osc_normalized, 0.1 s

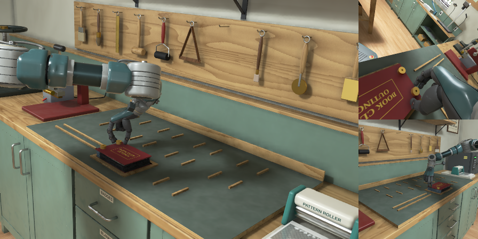R 500 -278 69, 0 1 -100, 7 100 1, 31, tips 15 24 124, 24 70 125, 6 70 125, -10 40 66, -21 39 60. Base. Camera -762 -842 612, 92 24 -31, 28 -96 6

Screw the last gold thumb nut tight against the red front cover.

[0.002, 0.002, -0.002, 0.003, 0.005, 0.274, 0.35, 0.000, 0.000, 0.000, 0.000, 0.000, 0.000, 0.000, 0.000, 0.000, 0.000, 0.000, 0.000, 0.000, 0.000, 0.000, 0.000, 0.000, 0.000]
